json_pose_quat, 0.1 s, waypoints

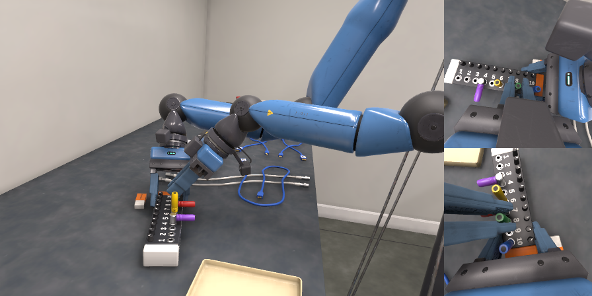R 528 -321 29, 19 48 -86, 93 -36 0, 60. L 524 -292 74, 60 -23 -76, -36 -93 0, 17. Camera 733 334 375, -43 -85 -30, -90 43 6
{"right": {"position": [0.528, -0.321, 0.029], "rotation": [0.148, -0.796, -0.545, -0.221], "gripper": 0.060}, "left": {"position": [0.524, -0.292, 0.074], "rotation": [0.063, 0.923, -0.174, 0.337], "gripper": 0.017}}

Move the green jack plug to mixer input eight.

{"right": {"position": [0.528, -0.315, 0.006], "rotation": [0.155, -0.794, -0.543, -0.225], "gripper": 0.048}, "left": {"position": [0.528, -0.294, 0.070], "rotation": [0.062, 0.925, -0.174, 0.332], "gripper": 0.023}}
